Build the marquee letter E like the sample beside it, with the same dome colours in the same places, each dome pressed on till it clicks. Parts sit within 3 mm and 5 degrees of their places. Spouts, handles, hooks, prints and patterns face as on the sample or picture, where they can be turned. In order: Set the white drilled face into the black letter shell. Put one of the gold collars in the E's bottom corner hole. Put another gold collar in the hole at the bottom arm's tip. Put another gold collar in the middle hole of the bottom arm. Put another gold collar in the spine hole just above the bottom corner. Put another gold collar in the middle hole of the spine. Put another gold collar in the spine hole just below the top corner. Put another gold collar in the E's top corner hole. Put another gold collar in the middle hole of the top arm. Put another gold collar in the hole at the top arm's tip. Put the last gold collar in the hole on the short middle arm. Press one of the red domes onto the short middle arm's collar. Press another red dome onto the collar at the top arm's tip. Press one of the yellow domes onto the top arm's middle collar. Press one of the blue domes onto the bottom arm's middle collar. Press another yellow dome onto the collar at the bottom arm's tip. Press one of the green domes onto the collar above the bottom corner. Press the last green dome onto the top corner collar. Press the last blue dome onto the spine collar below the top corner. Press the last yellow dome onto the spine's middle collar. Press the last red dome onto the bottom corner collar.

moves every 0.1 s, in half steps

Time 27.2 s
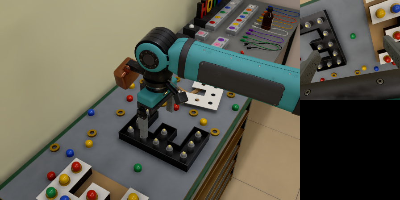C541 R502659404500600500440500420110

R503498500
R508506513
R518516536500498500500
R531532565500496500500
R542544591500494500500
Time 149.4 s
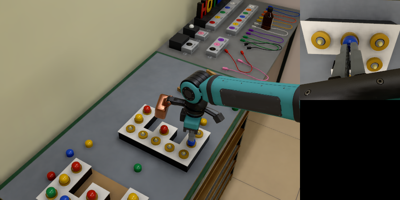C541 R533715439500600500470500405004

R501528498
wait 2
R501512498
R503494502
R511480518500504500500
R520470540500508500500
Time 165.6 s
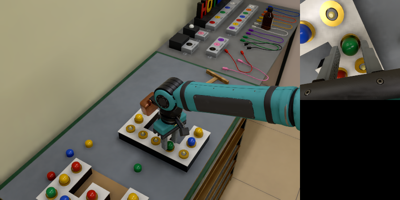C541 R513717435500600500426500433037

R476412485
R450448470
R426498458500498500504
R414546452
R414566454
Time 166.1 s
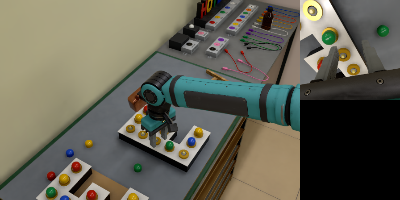C541 R501710429500600500426500433041

R422572457
R430568461
R443556466
R459540475
R478520486
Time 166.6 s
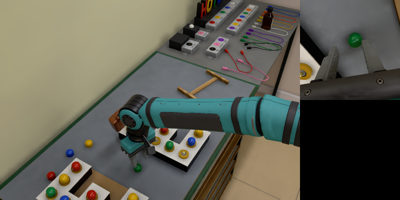C541 R486724421500600500426500433041

hold
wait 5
R501496498
hold
hold
R503506500
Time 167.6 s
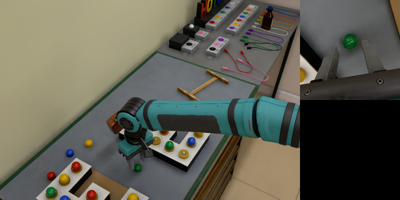C541 R485725420500600500426500433041

R502514497
R502524497
R501528498
R503524500
R503518500
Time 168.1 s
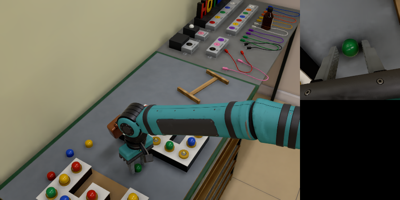C541 R485730420500600500426500433041

hold
hold
hold
R500498500500502500473
hold
R502498501500500500500
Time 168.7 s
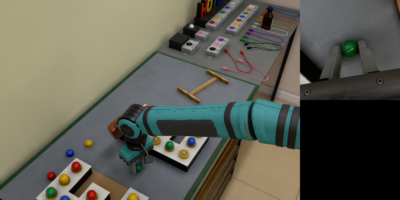C541 R485731419500600500426500433027

R503496500
R501484508500500500500
R497464520500504500500
R492444548500510500500
R486434577500516500500
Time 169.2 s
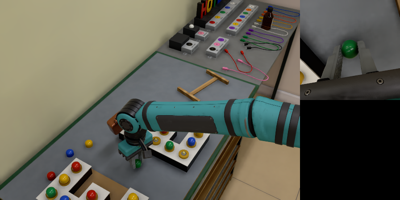C541 R484727423500600500424500435027

R482436601500520500500
R480444615500522500500
R479452619500522500500
R479462619502522501500
R481478603502520501500
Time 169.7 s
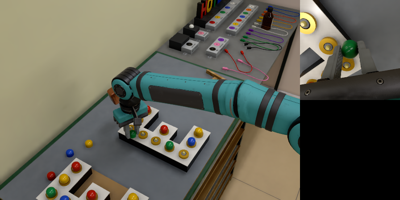C541 R479715447500600499415500448027

R486502577502516501500
R492514544
hold
hold
hold
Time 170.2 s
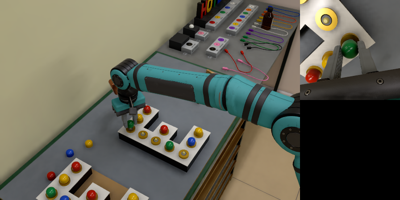C541 R477716458500600500411500454027

hold
hold
hold
R500498497
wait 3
R501504498500502500500
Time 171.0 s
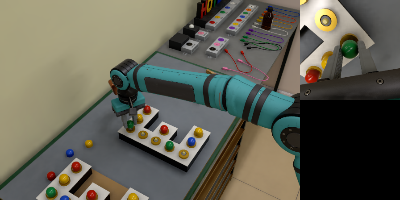C541 R477716458500600500411500454027

R501512498
R501516498
R503514500
R502510501
R500510500
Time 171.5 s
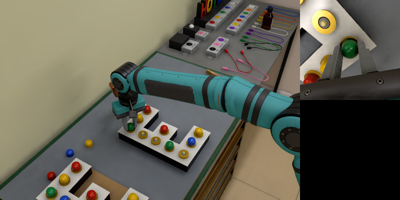C541 R477719458500600500411500455027

R500514500
R501520498
R501522498
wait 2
R501506498
R501500498
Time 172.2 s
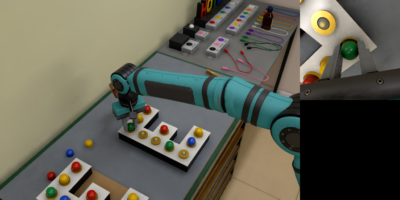C541 R477720458500600500411500455027

R501498498
R501498498500500500510
hold
hold
hold
R503494500
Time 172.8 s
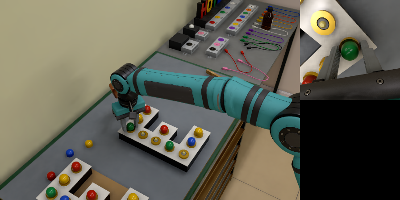C541 R477720458500600500411500455037

R503490500
R503482500
R501476498
R501474498
R500474500
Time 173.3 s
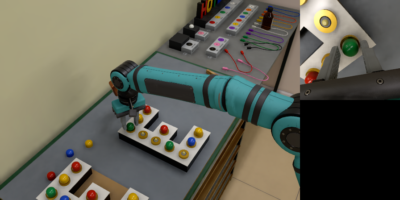C541 R477717458500600500411500455037

R500476500
R501476498
R501478498
R501486498
R500496500
